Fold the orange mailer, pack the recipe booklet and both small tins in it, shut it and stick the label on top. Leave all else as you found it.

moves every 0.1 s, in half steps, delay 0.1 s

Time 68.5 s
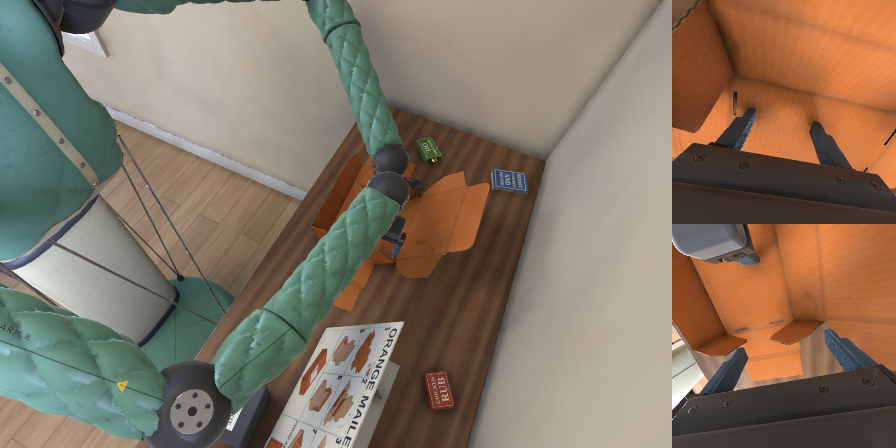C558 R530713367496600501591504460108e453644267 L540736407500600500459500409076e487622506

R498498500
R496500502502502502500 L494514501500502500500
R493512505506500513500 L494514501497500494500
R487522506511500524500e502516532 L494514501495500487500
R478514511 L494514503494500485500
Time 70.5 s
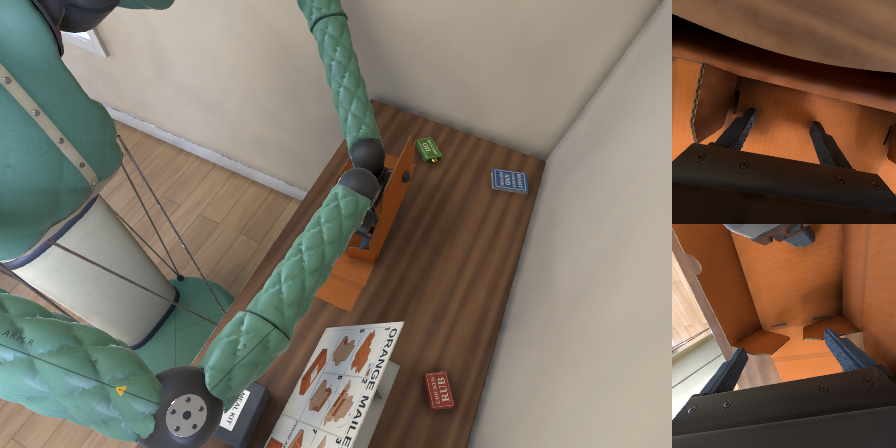C558 R512718375489599505591512460108e449652267 L540735407525596489459500409076e481619512

R507504495500500500471e505496509
R513508492500500500500e507494509
R515506492499500494485
R517510490495500489500
R515510492494500485492
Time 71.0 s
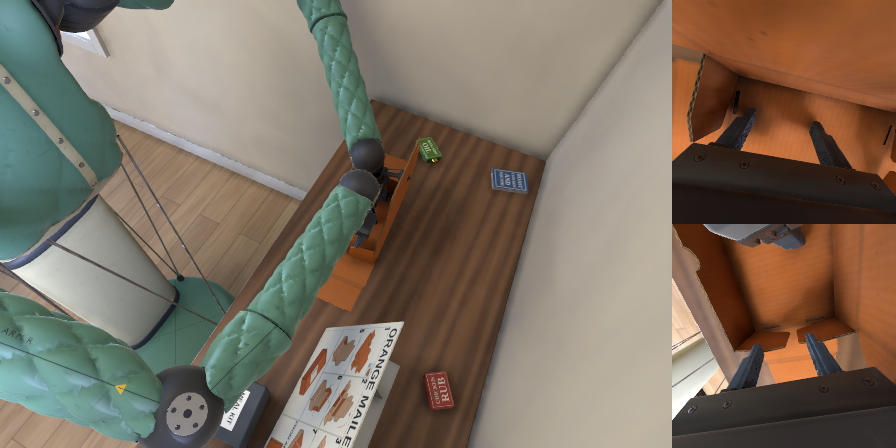C558 R514719374493600503591507459059e450650267 L540735407525596489459500409076e481619512

R511512493495500489500
R507512493499500494500
hold
R503510494500500500500
hold
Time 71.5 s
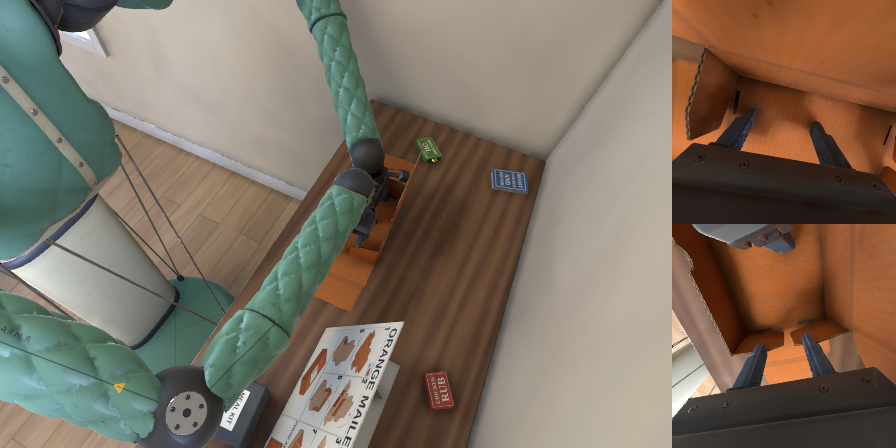C558 R516720373500600500591500459050e450649266 L540735407525596489459500409076e481619512

hold
L477476509502500502476
L462436518502500502460
R500510496 L457408521500500500460
L454404529500500500460
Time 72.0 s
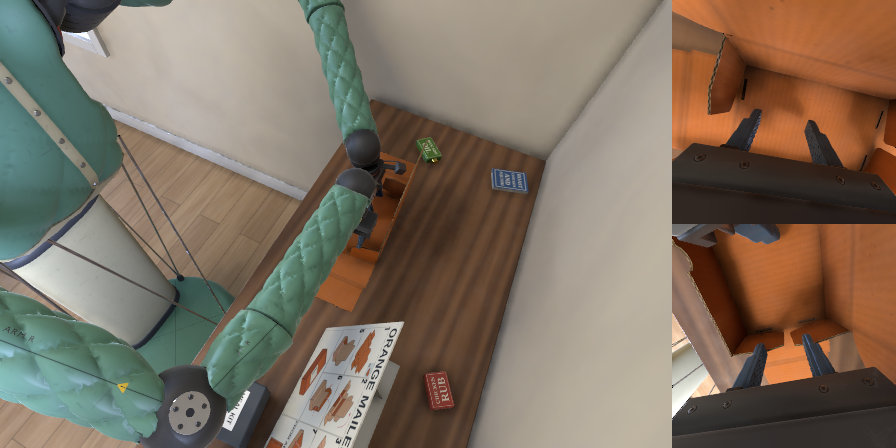C558 R517720373500600500591500459050e450649266 L536727410524597490459500409051e479614516

L458424547500500500471
L464444568500500500464
L468468585
L472482595500500504500
L475496590495502522500
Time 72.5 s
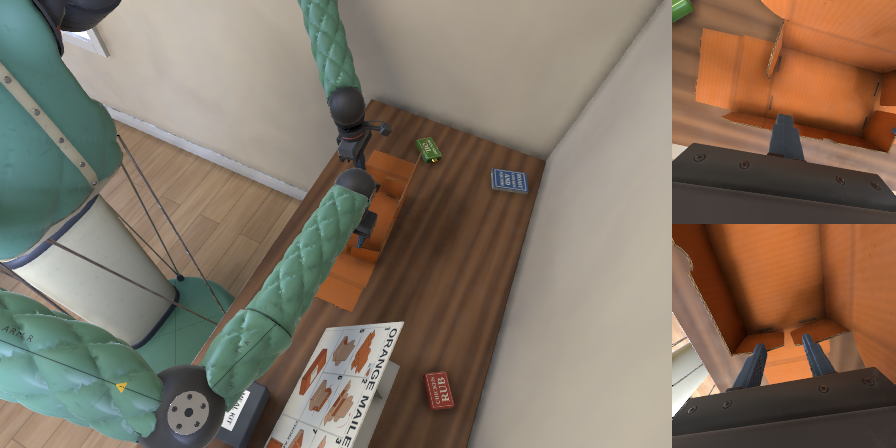C558 R517720373500600500591500459051e450649266 L526712427524597489459500409000e468593528

L476504582491504537500
L481516572489504541500
L482534562489504537500
L491550543493504525500
L508556517
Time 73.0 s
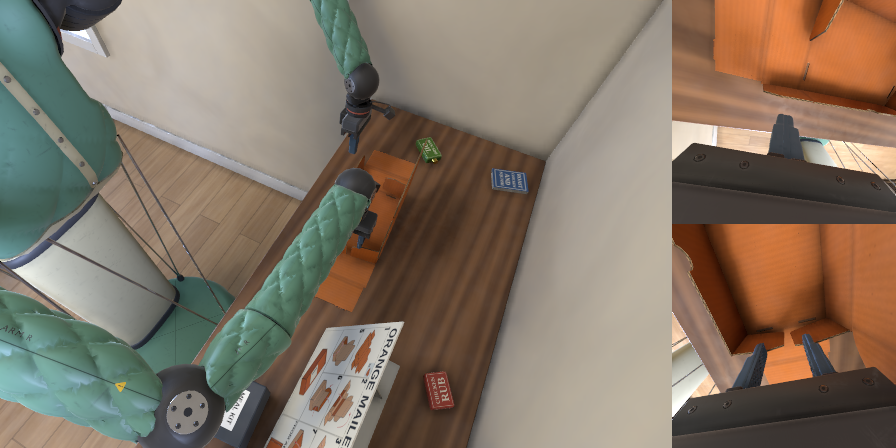C558 R517720373500600500591500459051e450649266 L521717448494598481459480411000e461581532

L529542493
L547518479
L554502468
L549498458
L539504446
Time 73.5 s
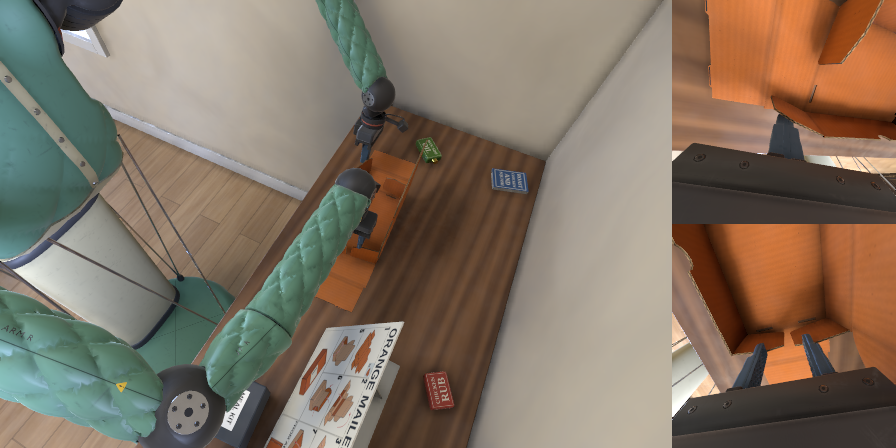C558 R517720373500600500591500459050e450649266 L532725444491598481459479411000e467592528

L521514440
L503520438e534550468
L490522436
L475518443
L457516453
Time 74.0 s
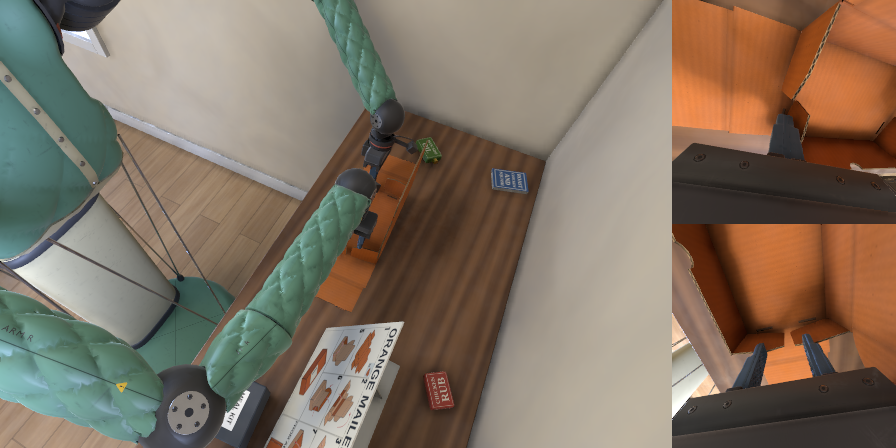C558 R517720373500600500591500459050e450649266 L535730428491598481459479411000e475604522

L450512466
L452508478
L465502490
hold
L498470500
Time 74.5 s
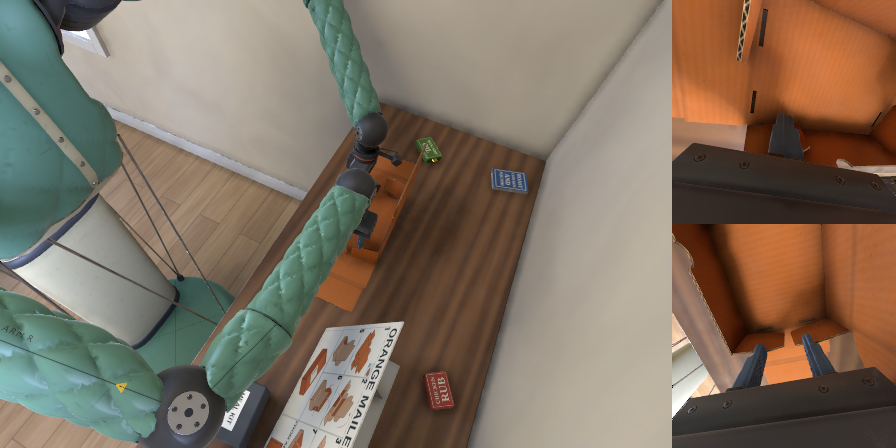C558 R517720373500600500591500459051e450649266 L524733421492598481459479411000e475607521

L504428497
L517412512502500498500
L534424538506500499500
L549450564508500497500
L561476582509500495500
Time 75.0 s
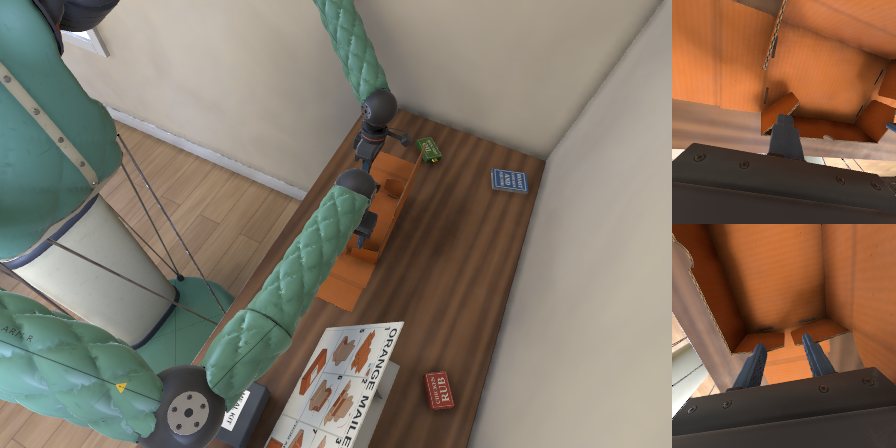C558 R517720373500600500591500459051e450649266 L530716426493598484459482411000e472598524

L566496591511500495500
L566512591511500495500
L564528584511500495500
L559542580511500493500
L557552577513500494500
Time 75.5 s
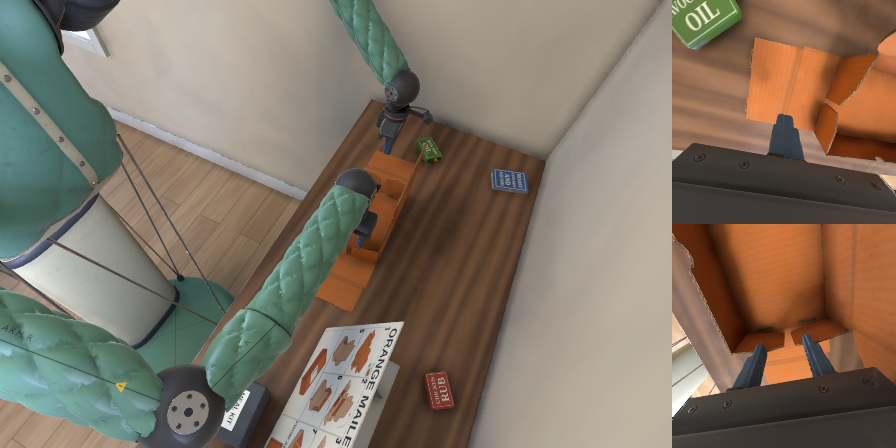C558 R517720373500600500591500459050e450649266 L548719450497600493458492410000e470595526

L559554578513500494500
L542538553509500495500
L517516524
L502500504
hold
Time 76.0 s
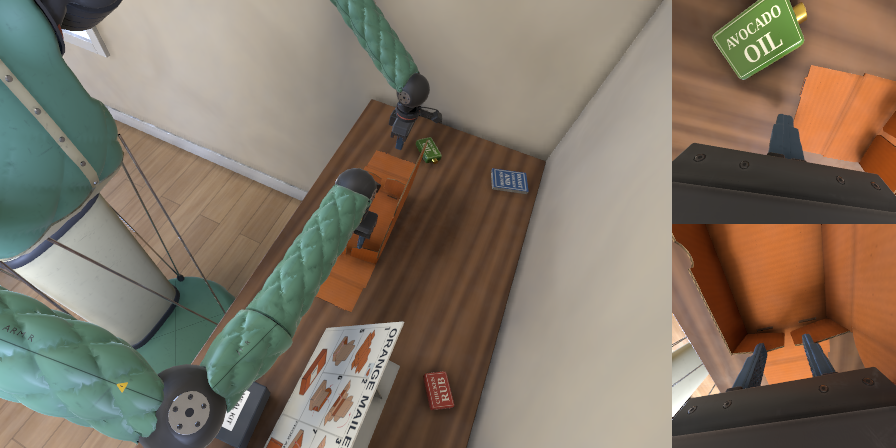C558 R517720373500600500591500459050e450649266 L559729464500600500458500409000e473601523

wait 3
L498498498
hold
hold
L498500498500502500500
L503520494500518500500e518526482
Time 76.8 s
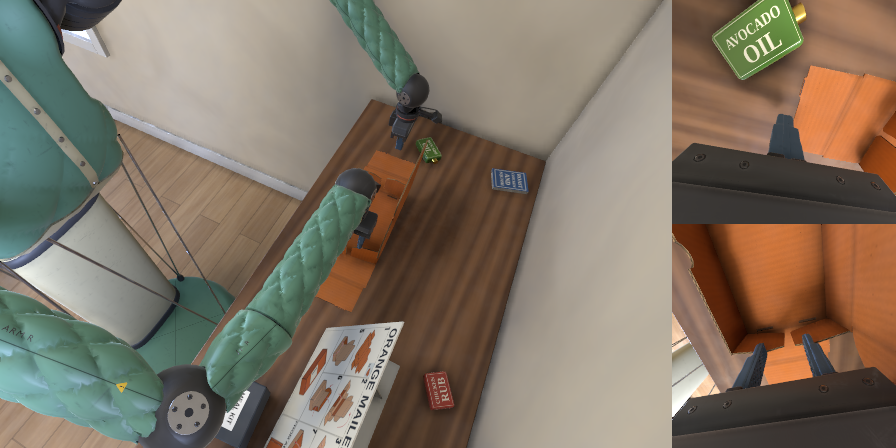C558 R517720373500600500591500459051e450649266 L559730464500600500458500409000e473601523

L507538493500530500500e525536475
L507532493500522500500
L502518496
L495506491500502498500
L492502487
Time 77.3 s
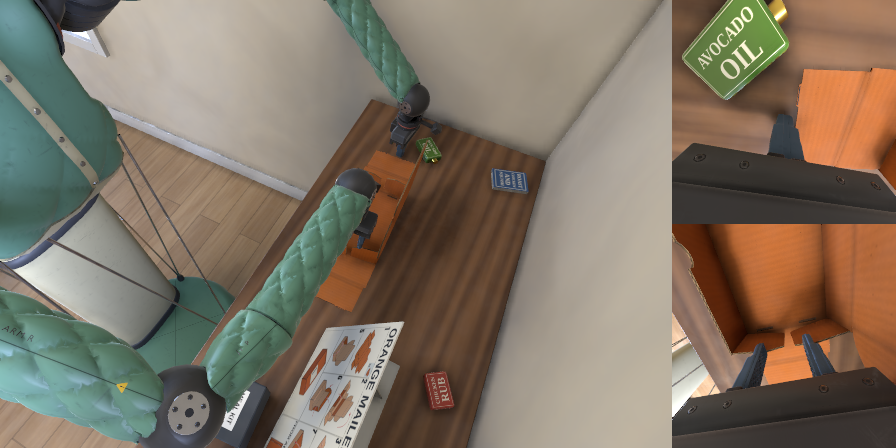C558 R517720373500600500591500459050e450649266 L561737463500600500445500417000e476605520

L491502489500500500500
L493502491
L495498493
L495492493498500500500
L497488496491500491500
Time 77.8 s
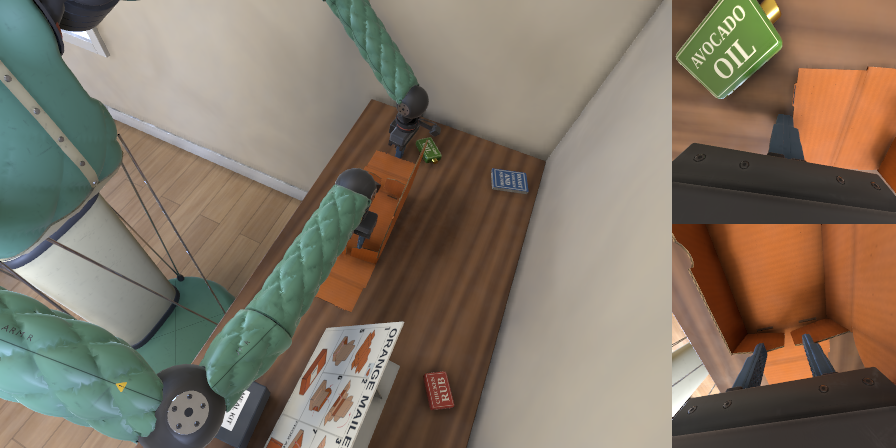C558 R517720373500600500591500459050e450649266 L560737462500600500444501417000e476606520

R498510498 L497486496484500484500
L495484495474496479500
L495482495468492478500
L493480495469484492500
L493476493469478508500
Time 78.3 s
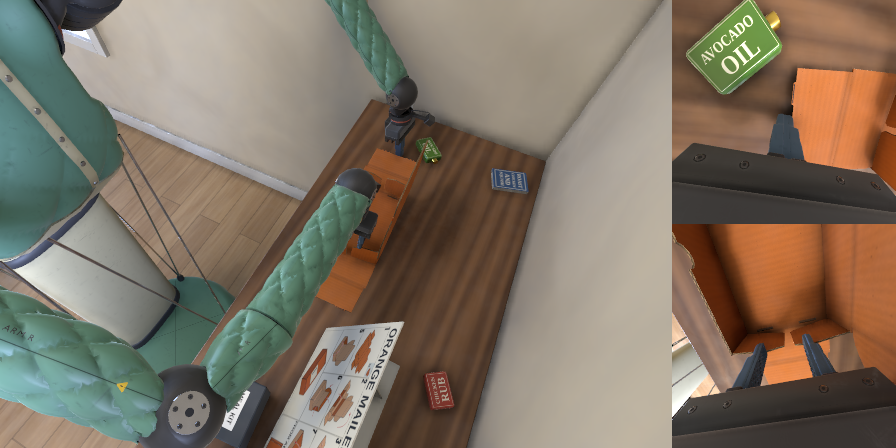C558 R517720373500600500591500459050e450649266 L560734461515598484446494416000e471599525

L493474491472480517500
L493474491474486517500
L491472489474494515500
L491472489474500515500
L492470487476502515500
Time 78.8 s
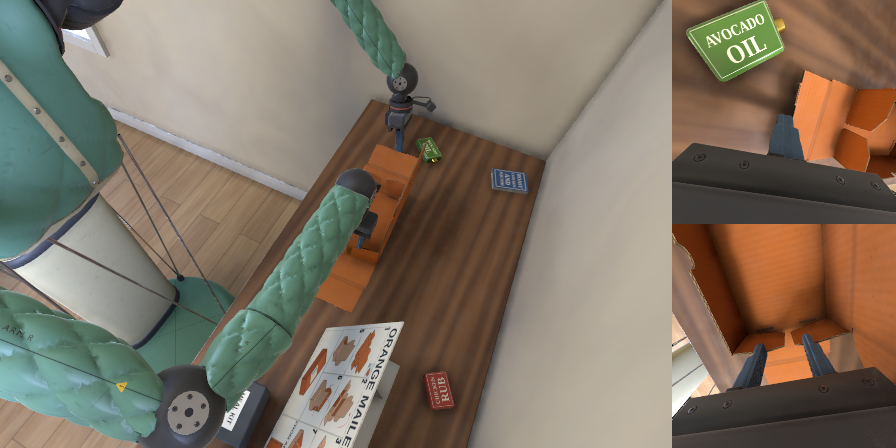C558 R517720373500600500591500459050e450649266 L558728459507592460461466414000e469595527

L492468485476502513500
L490468483478502511500
L488468480478500511500
L489468476482500512500
L487468474485502510500
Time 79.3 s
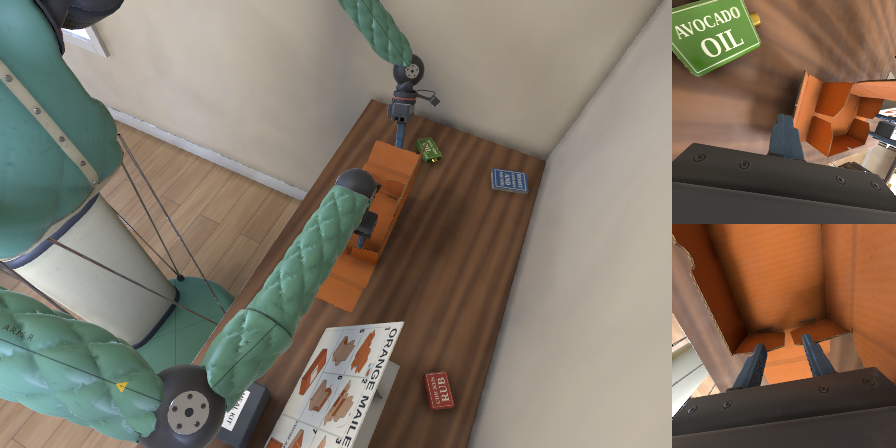C558 R517720373500600500591500459050e450649266 L557721456496581442466444425000e468595527

L487470472487504505500
L487472470492504501500
L486474466494504501500
L486476464494504499500
L485480460498504498500
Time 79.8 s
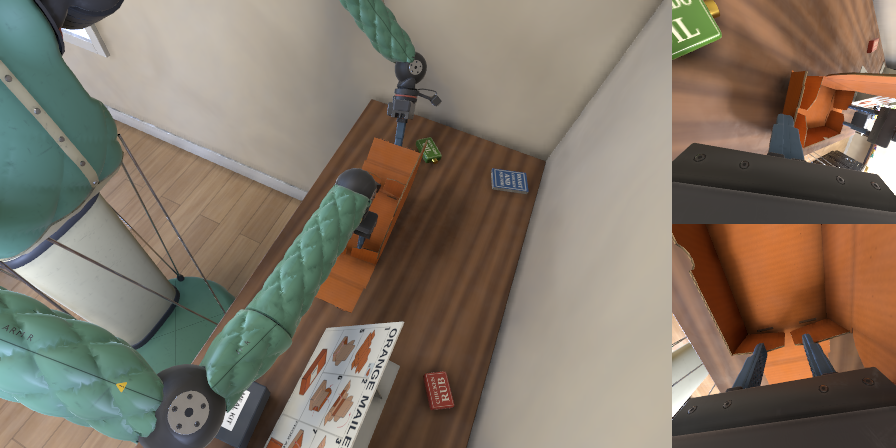C558 R517720373500600500591500459050e450649266 L554713448490574434467435432000e468594527

L485482460500504496500
L487488472500502496500
hold
hold
hold
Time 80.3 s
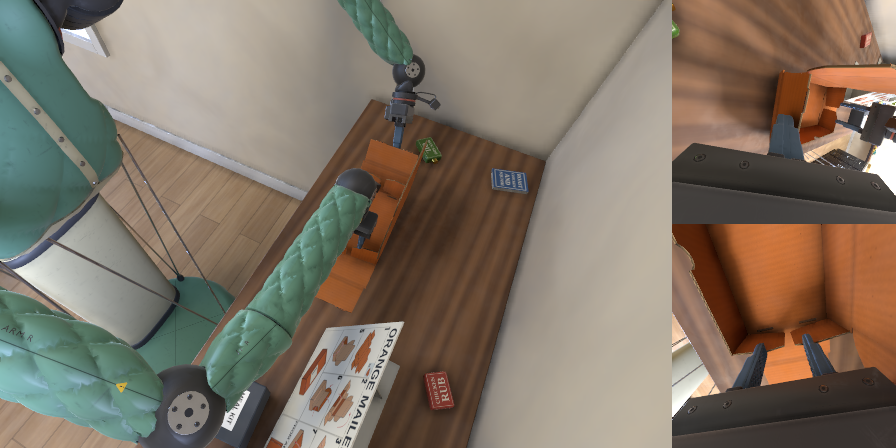C558 R517720373500600500591500459051e450649266 L551710440490574434463435433000e468593528

L495502487502502498519
L493504477502502496538
L489506473
L489510476500500498534
L489514476
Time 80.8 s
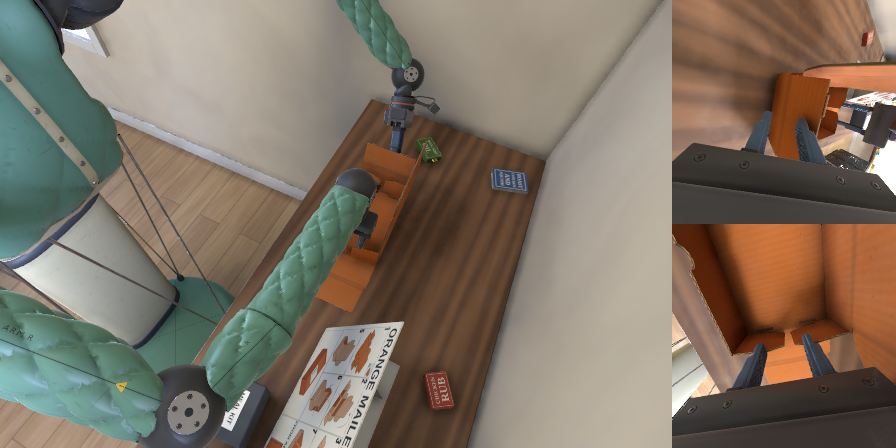C558 R517720373500600500591500459050e450649266 L550711437491575435462437433038e469594527

L489514476
L486510464496502503500
L482508451491502507500
L482512447491502505500
L482516451494500503505
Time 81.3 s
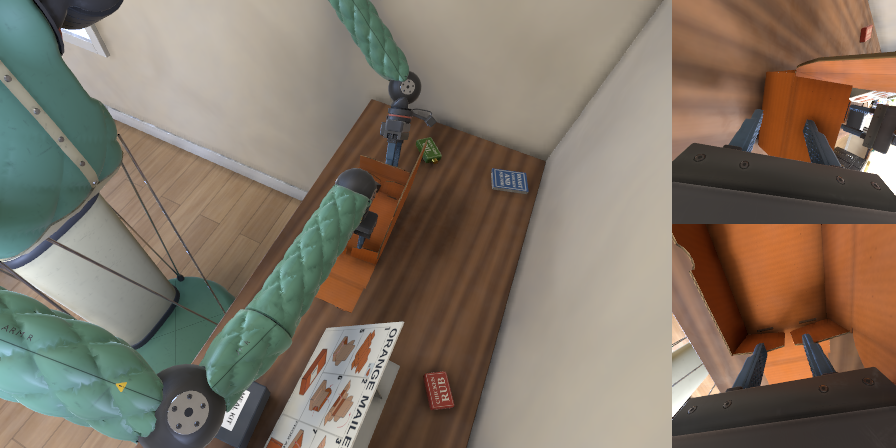C558 R517720373500600500591500459050e450649266 L547715428488572432463433435057e471599525

L483526460502498498500e518532482
L485534472511498491495e516526484
L490530483522496487500e514516488
L493524495530496484486
L498518504532496482500
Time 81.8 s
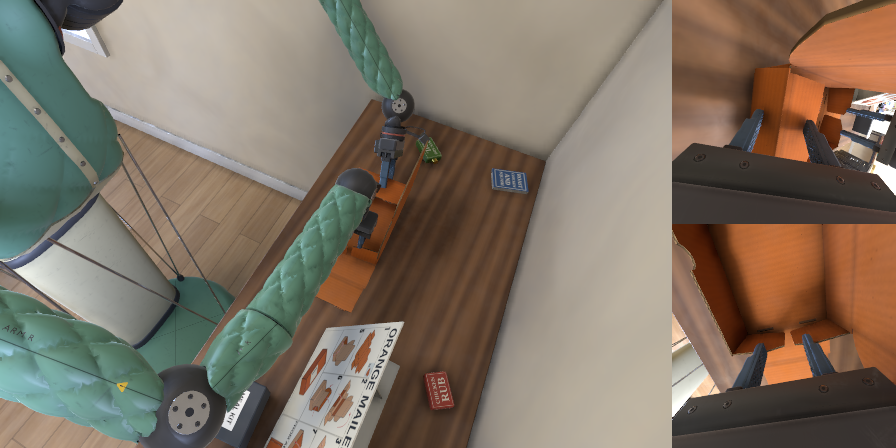C558 R517720373500600500591500459051e450649266 L544723420492577436461439431057e473603523

L496518502532494484490
L498518504532494484489
L498516504532496484490
L499518506534496484487
R497508496500502498493 L500518504532496482490
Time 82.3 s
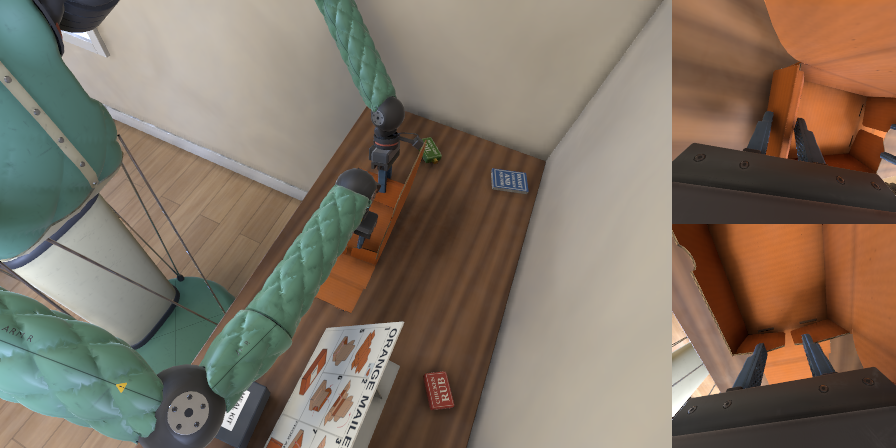C558 R517720373500600500591500459050e450649266 L544727421508592462457468416030e474603522

R493488491500508498500 L498514502527494473505
R488468484500514500500 L498510502524492465500
R483456478500526500479 L498506504517494462493
R470470464500544498500 L499496506505496460500
R460486451500560500478 L497494506493498461490
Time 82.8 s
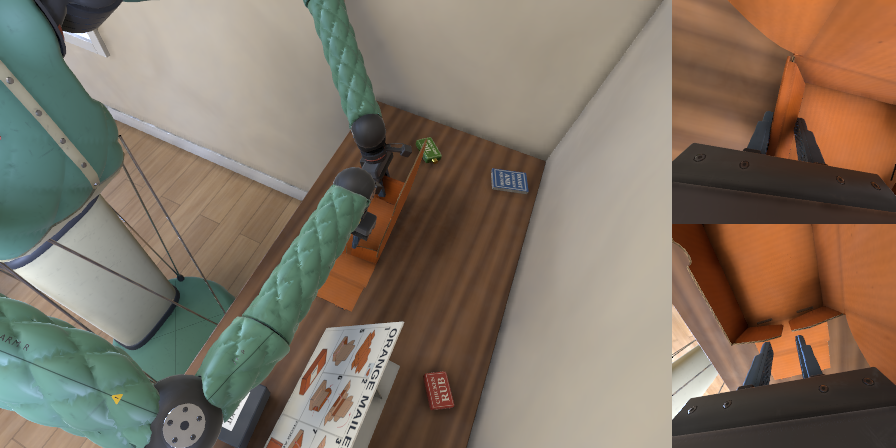C558 R515715370500600500586500449023e449649262 L545730422534593486458501409027e475606521

R459500443500566500500e460532461 L497494506486498464490
R465508443500566500500 L499498506487500470490
R472518444500564500500 L501500506490502485491
R478526445500564500500 L502504504493502495500
R482530445498564500500 L502508504498502500496
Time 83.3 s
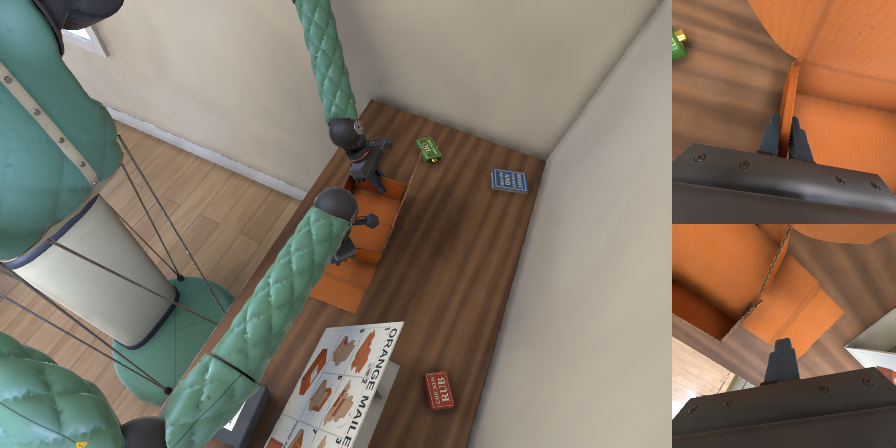C558 R506715356500600500542500409000e436658249 L545729423556579475459501409013e471605524

R484534446500564500500 L500514504
R484538448500564500500e454538484 L500522504
R484538446500564500500e455536487 L498530504
R487536444500566500500e453538488 L498532504
R487530454500554500500 L498536502
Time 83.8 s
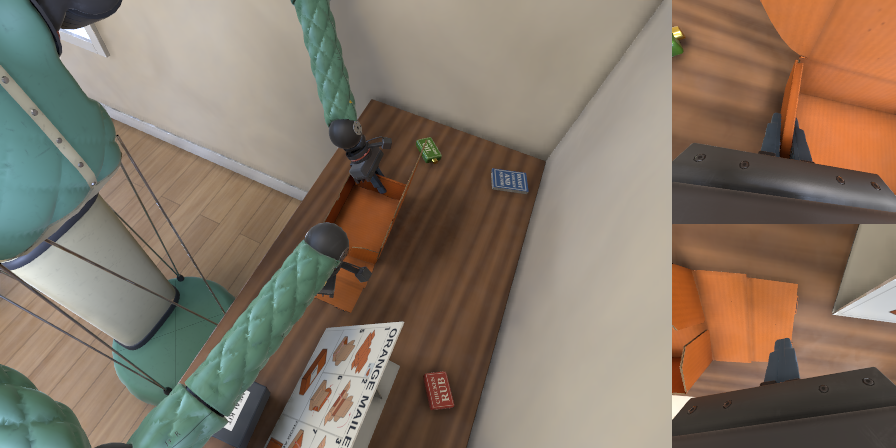C558 R502725341500600500482500402000e422669243 L545731423557578474458499409010e471606524

R495516477498528500500 L500540502
R498504496 L500542502
R502498502500500500500 L502540502
L504532500
L504514500
